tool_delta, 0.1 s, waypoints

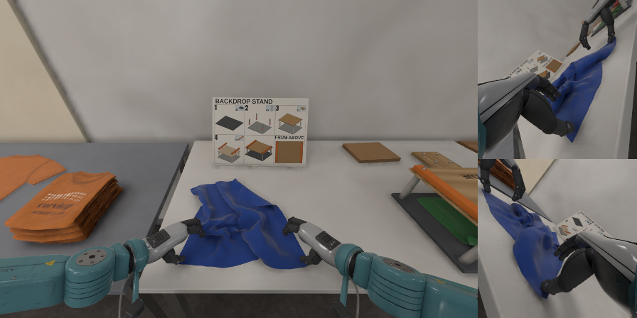R 153 475 266, -22 91 36, -46 -42 78, 59, tips 15 8 125, 21 81 125, 4 81 126. L -129 474 265, 28 90 33, -58 43 -69, 59, tips 15 -7 124, 21 -81 125, 4 -82 125. Base. Head 0 36. Camera 507, 0 58 81, 100 0 0

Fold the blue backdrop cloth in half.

R502507494509502491503t501499500i500500500 L503495493491503509503t500500500i500500500 B500500500 E503501
